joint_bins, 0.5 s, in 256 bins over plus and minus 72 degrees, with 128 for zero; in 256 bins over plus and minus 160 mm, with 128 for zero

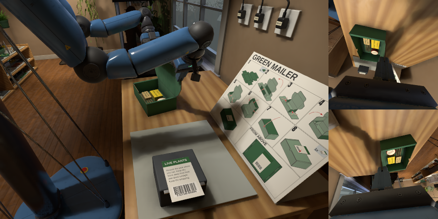R joints 15 22 84 36 -108 -86, 566 -214 935, 7 57 -82, -99 14 1, 2. L joints -3 31 70 36 -101 -87, 601 63 935, -6 -57 -82, 99 -11 0, 2. Torso joints 724. Base. Camera 180 -774 1239, 40 72 -56, 86 -50 -3

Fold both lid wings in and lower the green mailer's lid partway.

126 98 167 120 159 172 0 125 99 170 121 151 172 1 128 128 128 128
